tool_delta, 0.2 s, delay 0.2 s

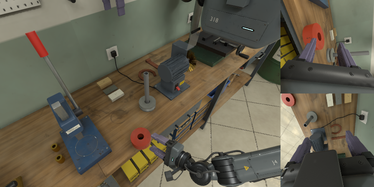R -118 192 653, 0 100 0, -63 0 78, 94. L 22 610 281, -75 21 63, 13 -88 45, 56. Camera 695, -5 73 68, 100 6 0

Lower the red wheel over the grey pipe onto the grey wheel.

R500501500500500500500 L479455504480504458500
